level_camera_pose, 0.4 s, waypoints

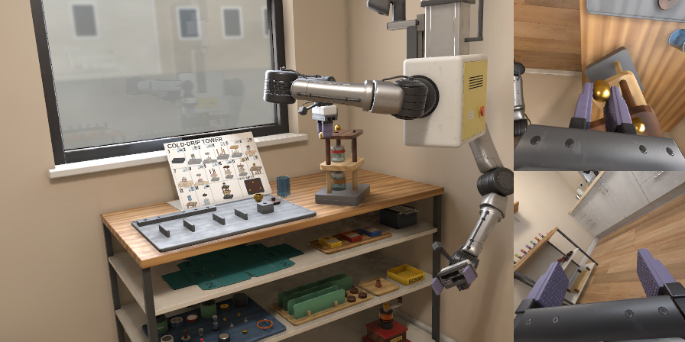R 541 662 1353, -56 -5 -82, -72 52 46, 94. L 238 251 1793, 0 100 0, -38 0 92, 20. Base. Camera 1344, -1 21 98, 100 6 0
R635665588444495418428552546094 L559563698500600500462500592020 B500500500

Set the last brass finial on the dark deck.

L589551723501600500458500591000
